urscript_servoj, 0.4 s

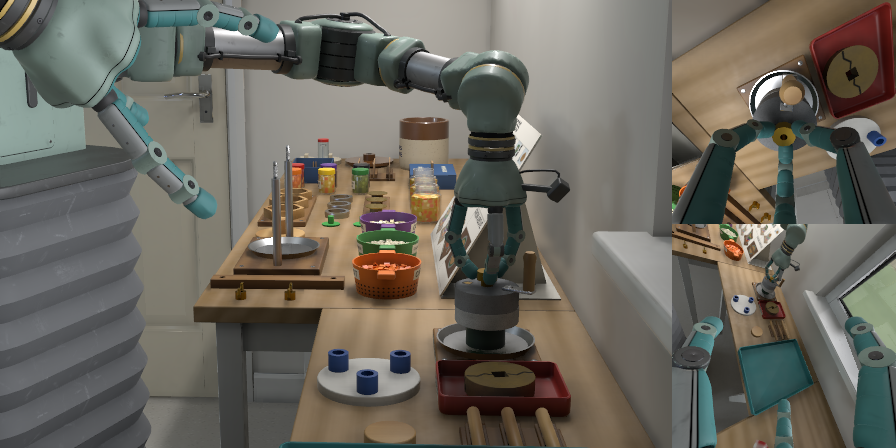R joints 55 44 -19 123 -112 98 -131, 455 -126 1199, 27 81 -51, 96 -27 8, 142, tips 0 -82 147, 71 41 147, -71 41 147. L joints 84 60 -92 86 -123 99 -66, 511 429 940, 0 0 -100, 48 -88 0, 21, tips 0 18 146, 15 -11 146, -17 -7 146. Torso joints 415. Base. Camera 881 -715 1277, -45 87 -22, 89 46 -1
servoj([0.9639, 0.7677, -0.3277, 2.1384, -1.9526, 1.7062, -2.2849]) # right
rq_move(0) # right
set_thumb([0.000, -0.082, 0.147]) # right
set_index([0.071, 0.041, 0.147]) # right
set_middle([-0.071, 0.041, 0.147]) # right
servoj([1.4656, 1.0556, -1.6053, 1.4967, -2.1456, 1.7330, -1.1531]) # left
rq_move(218) # left
set_thumb([0.000, 0.018, 0.146]) # left
set_index([0.015, -0.011, 0.146]) # left
set_middle([-0.017, -0.007, 0.146]) # left
set_torso([0.415])
set_base([0.000, 0.000, 0.0000])

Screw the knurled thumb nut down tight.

servoj([1.4971, 1.0549, -1.6542, 1.4993, -2.1196, 1.7067, -1.5346]) # left
rq_move(246) # left
set_thumb([0.000, 0.003, 0.138]) # left
set_index([-0.002, 0.006, 0.134]) # left
set_middle([0.006, -0.001, 0.133]) # left
set_base([0.000, 0.000, -0.0002])
